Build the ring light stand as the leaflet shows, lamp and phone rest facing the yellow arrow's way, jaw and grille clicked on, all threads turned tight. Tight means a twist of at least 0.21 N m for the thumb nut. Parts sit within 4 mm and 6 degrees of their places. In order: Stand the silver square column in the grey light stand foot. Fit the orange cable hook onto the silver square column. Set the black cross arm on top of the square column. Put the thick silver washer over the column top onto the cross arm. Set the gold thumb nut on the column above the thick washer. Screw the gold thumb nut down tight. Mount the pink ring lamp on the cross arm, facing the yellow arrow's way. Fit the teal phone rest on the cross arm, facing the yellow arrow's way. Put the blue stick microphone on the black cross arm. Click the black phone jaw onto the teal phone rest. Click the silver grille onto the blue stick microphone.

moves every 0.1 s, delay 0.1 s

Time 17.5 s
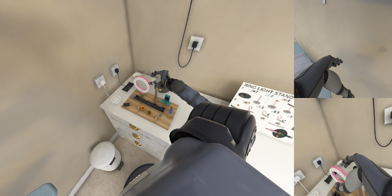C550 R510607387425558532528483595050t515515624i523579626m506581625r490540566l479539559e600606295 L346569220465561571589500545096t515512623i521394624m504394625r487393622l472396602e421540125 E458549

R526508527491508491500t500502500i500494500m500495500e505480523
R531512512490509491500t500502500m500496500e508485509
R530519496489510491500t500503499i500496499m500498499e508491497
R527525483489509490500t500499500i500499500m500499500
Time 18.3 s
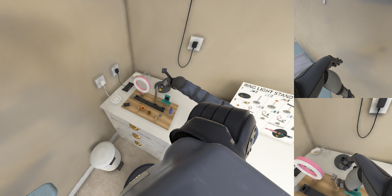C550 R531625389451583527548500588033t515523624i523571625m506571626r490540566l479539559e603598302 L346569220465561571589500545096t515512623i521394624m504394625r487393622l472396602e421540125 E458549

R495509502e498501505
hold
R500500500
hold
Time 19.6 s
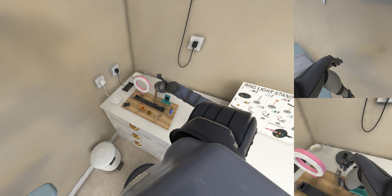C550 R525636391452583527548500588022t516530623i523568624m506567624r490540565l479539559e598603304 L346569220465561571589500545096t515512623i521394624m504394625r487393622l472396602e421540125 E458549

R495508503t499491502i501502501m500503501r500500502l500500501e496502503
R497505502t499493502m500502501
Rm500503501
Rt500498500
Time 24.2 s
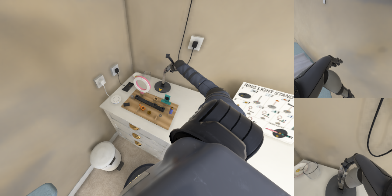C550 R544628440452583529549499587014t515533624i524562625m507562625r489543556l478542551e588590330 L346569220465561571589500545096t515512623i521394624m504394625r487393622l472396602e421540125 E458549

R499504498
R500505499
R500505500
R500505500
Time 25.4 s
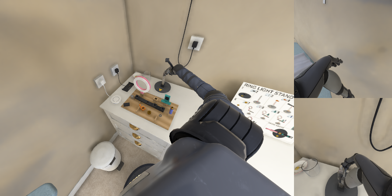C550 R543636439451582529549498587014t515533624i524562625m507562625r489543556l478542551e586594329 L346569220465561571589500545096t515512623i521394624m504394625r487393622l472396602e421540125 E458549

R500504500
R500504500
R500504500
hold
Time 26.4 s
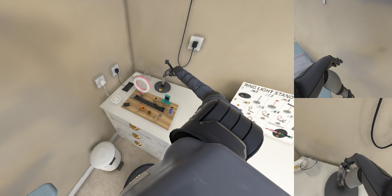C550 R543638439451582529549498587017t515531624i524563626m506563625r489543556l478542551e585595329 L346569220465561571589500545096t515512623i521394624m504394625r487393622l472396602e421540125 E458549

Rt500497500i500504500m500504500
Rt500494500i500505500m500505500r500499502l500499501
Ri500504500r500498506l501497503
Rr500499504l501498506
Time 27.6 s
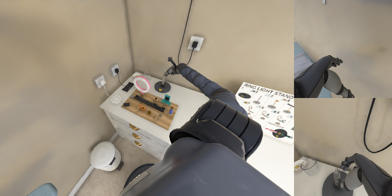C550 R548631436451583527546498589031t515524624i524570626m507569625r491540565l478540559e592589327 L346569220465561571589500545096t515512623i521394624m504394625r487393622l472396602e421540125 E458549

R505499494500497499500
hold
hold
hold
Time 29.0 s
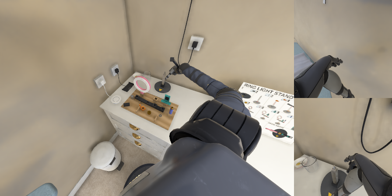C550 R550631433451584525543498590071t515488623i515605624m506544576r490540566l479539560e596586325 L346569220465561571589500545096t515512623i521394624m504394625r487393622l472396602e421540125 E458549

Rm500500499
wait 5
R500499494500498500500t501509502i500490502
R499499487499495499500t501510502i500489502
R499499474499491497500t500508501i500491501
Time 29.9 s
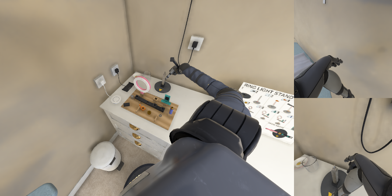C550 R550631432451584524542498591069t515490623i515603624m506544574r490540566l479539560e597585324 L346569220465561571589500545096t515512623i521394624m504394625r487393622l472396602e421540125 E458549

R498499462499487496500t500505500i500495500
R496499456498484495500t500504500
R493499455498483495500t500501500i500498500
R485500456498483495500t500509501i500490501m500500498r500500499l500501498
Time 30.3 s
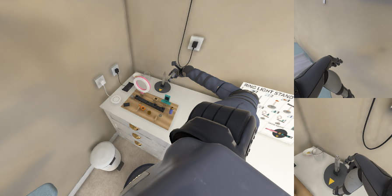C550 R549631420452586516528498596054t515499625i515593625m506544574r490540566l479539560e605581316 L346569220465561571589500545096t515512623i521394624m504394625r487393622l472396602e421540125 E458549

R477500457498483495500t500503500i500497500m500500499r501500500l500500499
R470500459499482494500t500500499i500502500m500500501
R466500462499482494500t500497499r500500501l500500501e504492499
R464500463500482495500m500500501e502490504
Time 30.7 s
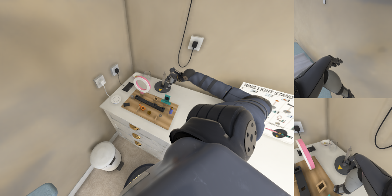C550 R541631400457590502502498600046t515504625i515587626m506544573r490540566l479539559e609581309 L346569220465561571589500545096t515512623i521394624m504394625r487393622l472396602e421540125 E458549

R462502465500483495500
R461508471500483495500
R461512478501483495500
R468513486501486496500e488479529
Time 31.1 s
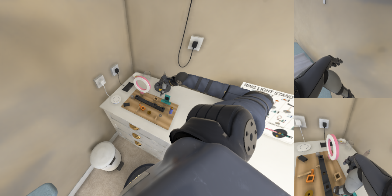C550 R523632382467594491472499596051t515502624i515592626m506544575r490540566l478539560e609577314 L346569220465561571589500545096t515512623i521394624m504394625r487393622l472396602e421540125 E458549

R475513493501490498500e486474530
R480513497501491498500e486482525
R482513498501491498500e487508513
R478516498502491497500e486537502
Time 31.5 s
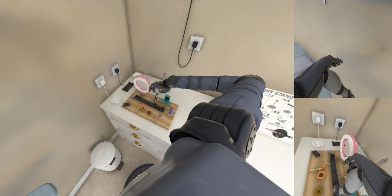C550 R512638378474596488457500590051t515502624i515592626m506544575r490540566l478539560e603568326 L346569220465561571589500545096t515512623i521394624m504394625r487393622l472396602e421540125 E458549

R473520497502489497500e480548500
R471521497502489497500
R472525497502490497500
R477526497501491498500
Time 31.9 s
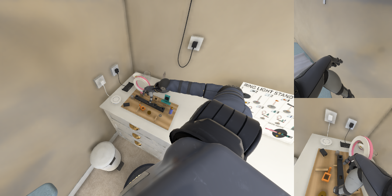C550 R500647376481597486442500581051t515502624i515592626m506544575r490540566l478539560e594585327 L346569220465561571589500545096t515512623i521394624m504394625r487393622l472396602e421540125 E458549

R487521497
R495514498
R499506499
hold
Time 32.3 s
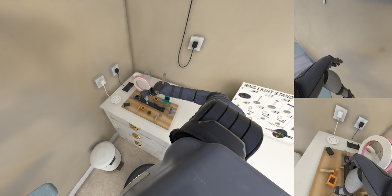C550 R494656375484598486435501576051t515502624i515592626m506544575r490540566l478539560e588595327 L346569220465561571589500545096t515512623i521394624m504394625r487393622l472396602e422540125 E458549

hold
R500500500
hold
hold
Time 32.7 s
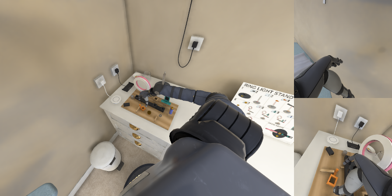C550 R494657375484598486435500576051t515502624i515592626m506544575r490540566l478539560e588595327 L346569220465561571589500545096t515512623i521394624m504394625r487393622l472396602e421540125 E458549

R500505499t500502500i500501500
R498511498t500507500i500496500m500500499r500500499l500500499
R497517497501499500500t500502500i500498499m500500499l501500500
R497521497t500506500i500496500
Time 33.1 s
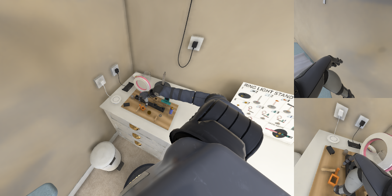C550 R493659375484598486435500576048t515504624i515591626m506544574r490540566l478539560e587596326 L346569220465561571589500545096t515512623i521394624m504394625r487393622l472396602e421540125 E458549

R497520496t500498500i499500500m500500501
R497516497
R498513498i500501500
R499510499
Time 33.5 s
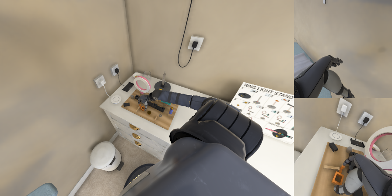C550 R492667373484598487435500576046t516505624i515589625m506544574r490540566l479539560e584601324 L346569220465561571589500545096t515512623i521394624m504394625r487393622l472396602e421540125 E458549

R499506499
hold
hold
Rt499505500i500496500
Rt499506500
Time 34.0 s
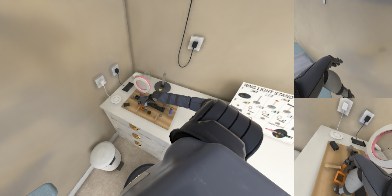C550 R492670373484598487435500576047t516504624i515589625m506544575r490540566l479539560e583603323 L346569220465561571589500545096t515512623i521394624m504394625r487393622l472396602e421540125 E458549

Ri500496500
Rt500505500i500496500
Rt500504500i500495500
Rt501500500i500499500
Rt501506500i501494500m500500498l500500499
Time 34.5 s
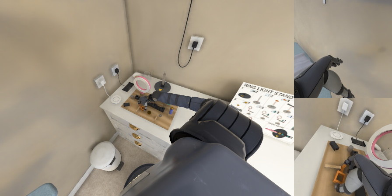C550 R492670373484598487435500576038t515510624i515584625m506544575r490540566l479539560e583603323 L346569220465561571589500545096t515512623i521394624m504394625r487393622l472396602e421540125 E458549

Rt501514499i501487499m500500497r500500497l500500497
R500499500t500518498i501483498m500500497
R500496500m500500497r500500497l501500497
R500493500t501519498i502482498m500500497r500500497l501501498
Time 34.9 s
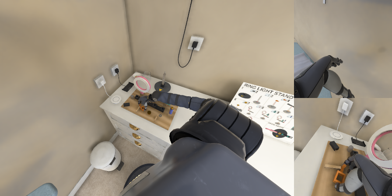C550 R492670373484598487435500576037t515512624i515583625m506544572r490540563l479539557e583603323 L346569220465561571589500545096t515512623i521394624m504394625r487393622l472396602e421540125 E458549

R500488500i502482498m500500497l501501498
R500484500m500500497r500500497l500500498
R500486500
R500491500m500500497r500501497l500500498
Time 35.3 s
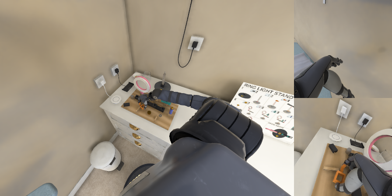C550 R492664373484598487435500576036t515512624i516583625m506544568r490540560l479540554e585600324 L346569220465561571589500545096t515512623i521394624m504394625r487393622l472396602e421540125 E458549

R500496500
R500498500m500500497l500501498
Rr499501498
hold
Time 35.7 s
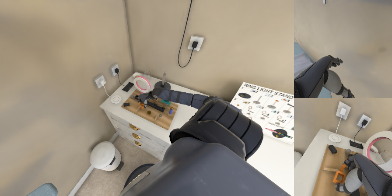C550 R492663373484598487435500576036t515512624i516583625m506544565r490541558l479540552e585599325 L346569220465561571589500545096t515512623i521394624m504394625r487393622l472396602e421540125 E458549

Ri501482498m500501499r500501499l500501499
R503497500500501500500
R506493500500504500500
R514489501500509500500r499501499
R521486501500513500500
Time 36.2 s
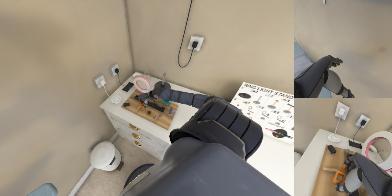C550 R493661373484598487437500578037t515512624i515583625m506545563r490542556l478542551e587598324 L346569220465561571589500545096t515512623i521394624m504394625r487393622l472396602e421540125 E458549

R526485501500516500500
R528484501500518500500
R528483501500518500500
R528483502500518499500
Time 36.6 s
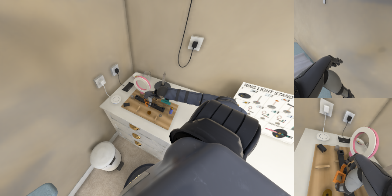C550 R502655374481598491454499589037t515512624i515583625m506545563r489542556l478542551e595594320 L346569220465561571589500545096t515512623i521394624m504394625r487393622l472396602e421540125 E458549

R528483502499518499500
R528483502499518500500
R528484501500518500500
R527484501500519499500
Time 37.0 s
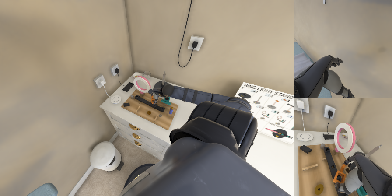C550 R516647375479598497484500599037t515512624i515583625m506545563r489542556l478542551e602590314 L346569220465561571589500545096t515512623i521394624m504394625r487393622l472396602e421540125 E458549

R527484501500519499500
R526485502500518500500
R524487502499518500500e504502491
R524488502499518499500e502502494
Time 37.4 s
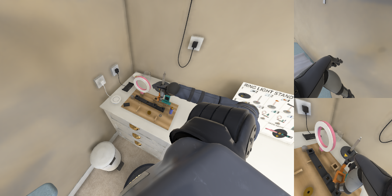C550 R528639376479598503512499599037t515512624i515583625m506545563r489543556l478542551e605591307 L346569220465561571589500545096t515512623i521394624m504394625r487393622l472396602e421540125 E458549

R523489502500518499500e500505494
R521489502500518500500e499506495
R521489502500518500500e498505498
R523489503500518499500e498504498
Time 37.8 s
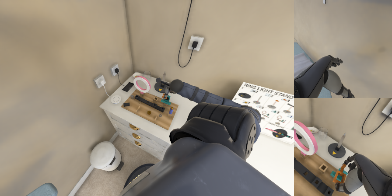C550 R539634377481598509539500592037t515512624i515583625m506545563r489543556l478542551e606592304 L346569220465561571589500545096t515512623i521394624m504394625r487393622l472396602e421540125 E458549

R532487506500518499500e501502494
R540487509499517500500e503501491
R539492510499517500500e502502494
R534497511500518499500e499502500
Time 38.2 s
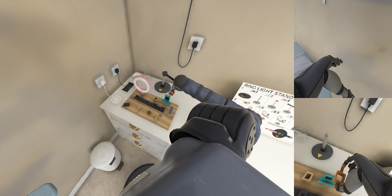C550 R550629379483598513560500580037t515512624i515583625m506545563r489543556l478542551e606594301 L346569220465561571589500545096t515512623i521394624m504394625r487393622l472396602e422540125 E458549

R531499512500518499500e497502503
R530500513500518500500e496502505
R529500513500519500500e496502507
R529500512500519499500e496501509
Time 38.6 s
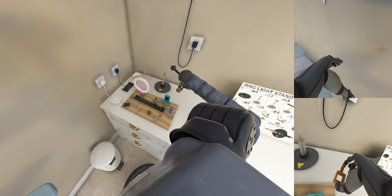C550 R567628385488598517582500558037t515512624i515583625m506545563r489543556l478542551e605595302 L346569220465561571589500545096t515512623i521394624m504394625r487393622l472396602e421540125 E458549

R527504514500518499500e495500510
R523509515500518499500e493501512
R517515515500518499500e491502515
R511519514500518500500e488504517
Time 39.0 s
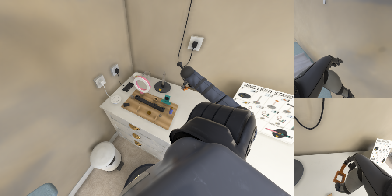C550 R579630391494598519595500532037t515512624i515583625m506545563r489543556l478542551e603596307 L346569220465561571589500545096t515512623i521394624m504394625r487393622l472396602e421540125 E458549

R505520513500518500500
R502520512501518499500
R501522512501518499500
R499525512500518500500
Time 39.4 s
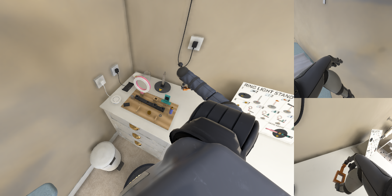C550 R583637396499598520600500508037t515512624i515583625m506545563r489543556l478542551e596598315 L346569220465561571589500545096t515512623i521394624m504394625r487393622l472396602e421540125 E458549

R498527513500518500500
R497529514500518500500
R497529514500518500500
R497529514501518500500
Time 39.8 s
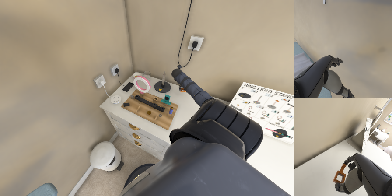C550 R583650403505598520597499476037t515512624i515583625m506545563r489543556l478542551e582603324 L346569220465561571589500545096t515512623i521394624m504394625r487393622l472396602e421540125 E458549

R497527513501517500500
R497524510500515500500
R498521507500510500500
R499518504500505500500
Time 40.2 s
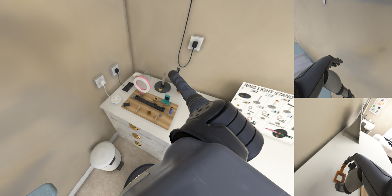C550 R582663408510598518588499452037t515512624i515583625m506545563r489543556l478542551e565603334 L346569220465561571589500545096t515512623i521394624m504394625r487393622l472396602e421540125 E458549

R500515502
R500513500
R500508500
hold
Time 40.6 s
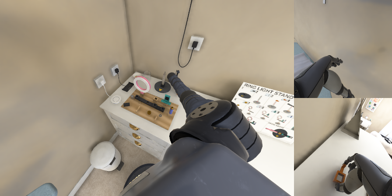C550 R581670410511598517585499448037t515512624i515583625m506545563r489543556l478542551e558602337 L346569220465561571589500545096t515512623i521394624m504394625r487393622l472396602e421540125 E458549

hold
hold
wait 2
R500501500
R499503499501501499500
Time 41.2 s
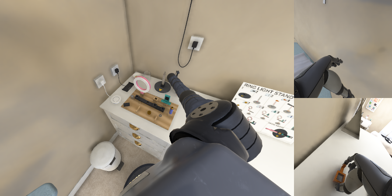C550 R581670410511598517586499448037t515512624i515583625m506545563r489543556l478542551e558602338 L346569220465561571589500545096t515512623i521394624m504394625r487393622l472396602e421540125 E458549

R499505499
R499505499
R499503500
hold
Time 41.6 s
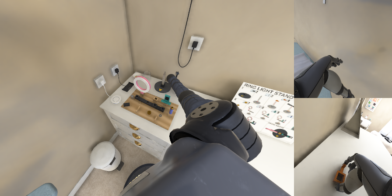C550 R581672409512598518585499447037t515512624i515583625m506545563r489543556l478542551e557602338 L346569220465561571589500545096t515512623i521394624m504394625r487393622l472396602e421540125 E458549

R500501500
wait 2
Rt501509499i500491499
Rt499500500i500499500
Rt500499500i500501500
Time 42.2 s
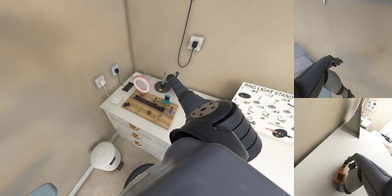C550 R581672410512598518585499447037t515511624i515583625m506545563r489543556l478542551e557602338 L346569220465561571589500545096t515512623i521394624m504394625r487393622l472396602e421540125 E458549

Rt500497500i501503500
Rt500497500i500504500
Rt500492500i500507500m500499503r500499502l500499501
Rt500494500i500505500m500500506r500498506l501497503
Ri500503500m500500506r500499505l500499504
